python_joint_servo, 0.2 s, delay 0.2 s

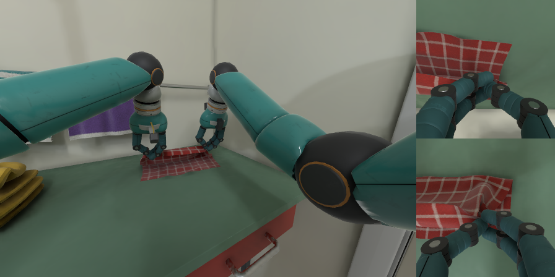R joints 64 3 9 70 1 -95 90, 666 -138 942, 46 7 -89, 17 -99 0, 0, tips 0 -6 145, 12 3 147, -12 2 145. L joints 71 11 -29 67 21 -97 -39, 636 46 940, 44 8 -90, -20 98 -1, 0, tips 0 4 145, 12 1 146, -12 -2 147. Torso joints 482. Base. Head -14 14. Camera 199 -23 1088, 94 -24 -24, -24 -97 0
right.servo_j([1.109, 0.050, 0.152, 1.228, 0.023, -1.665, 1.576])
right.gripper.move(0.000)
right.move_thumb(0.000, -0.006, 0.145)
right.move_index(0.012, 0.003, 0.147)
right.move_middle(-0.012, 0.002, 0.145)
left.servo_j([1.243, 0.189, -0.506, 1.170, 0.359, -1.694, -0.675])
left.gripper.move(0.000)
left.move_thumb(0.000, 0.004, 0.145)
left.move_index(0.012, 0.001, 0.146)
left.move_middle(-0.012, -0.002, 0.147)
torso.move(0.482)
base.move(0.000, 0.000, 0.000)
head.move(-0.245, 0.244)

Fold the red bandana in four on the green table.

right.servo_j([1.101, 0.048, 0.152, 1.241, 0.025, -1.653, 1.571])
right.move_thumb(0.000, 0.015, 0.133)
right.move_index(0.012, -0.015, 0.137)
right.move_middle(-0.012, -0.012, 0.138)
left.servo_j([1.241, 0.192, -0.512, 1.179, 0.348, -1.686, -0.671])
left.move_thumb(0.000, -0.018, 0.132)
left.move_index(0.012, 0.017, 0.137)
left.move_middle(-0.012, 0.016, 0.137)
